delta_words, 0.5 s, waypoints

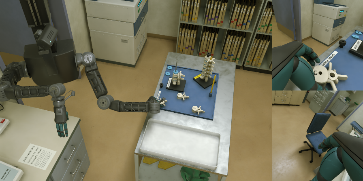R -423 1278 939, 3 100 -2, 9 -3 -100, 96, tips 15 -12 123, 21 106 124, 4 106 125, -13 107 122. L 132 1570 1363, 48 78 39, 63 0 -78, 65, tips 15 -7 125, 24 -86 125, 6 -87 125, -10 -40 66. Base. Camera 1604, -1 72 69, 100 2 0

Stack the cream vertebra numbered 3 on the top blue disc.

R left 1t500500500 L right 2 down 4 tipaway 0 close 7t500497500i500505500m500505500r500500500 B500500500
